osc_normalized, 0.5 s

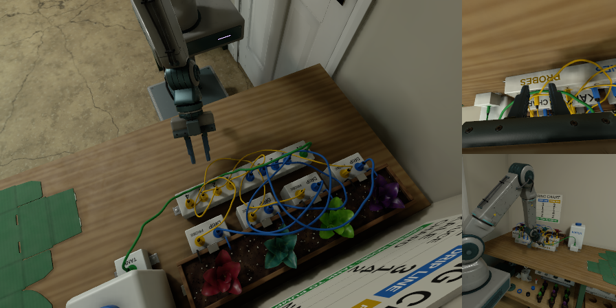R 599 -140 71, 69 -16 -70, 22 98 0, 30. Camera 891 -186 714, -37 18 -91, 43 90 0

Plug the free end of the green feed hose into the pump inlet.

[0.187, -0.015, -0.084, 0.000, 0.000, 0.000, 0.45]
